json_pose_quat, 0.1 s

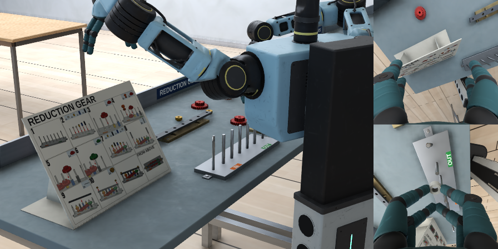R 377 -73 170, -2 15 -99, -99 -16 0, 14, tips 19 -16 130, 19 14 131, -19 6 128, -19 -6 128. L 431 382 388, 0 0 -100, 0 -100 0, 112, tips 19 66 131, 19 -66 131, -19 -66 131, -19 66 131. Base. Camera -1076 1028 733, 81 -48 -34, -51 -86 0
{"right": {"position": [0.377, -0.073, 0.170], "rotation": [0.053, -0.759, 0.647, 0.058], "gripper": 0.014, "thumb": [0.019, -0.016, 0.130], "index": [0.019, 0.014, 0.131], "middle": [-0.019, 0.006, 0.128], "ring": [-0.019, -0.006, 0.128]}, "left": {"position": [0.431, 0.382, 0.388], "rotation": [0.000, -1.000, 0.000, 0.001], "gripper": 0.112, "thumb": [0.019, 0.066, 0.131], "index": [0.019, -0.066, 0.131], "middle": [-0.019, -0.066, 0.131], "ring": [-0.019, 0.066, 0.131]}, "base": [0.000, 0.000, 0.000]}

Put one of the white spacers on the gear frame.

{"right": {"position": [0.346, -0.014, 0.168], "rotation": [0.052, -0.794, 0.603, 0.066], "gripper": 0.001, "thumb": [0.019, -0.002, 0.125], "index": [0.019, -0.009, 0.120], "middle": [-0.019, -0.007, 0.121], "ring": [-0.019, 0.007, 0.121]}, "left": {"rotation": [0.000, -1.000, 0.000, 0.000]}}
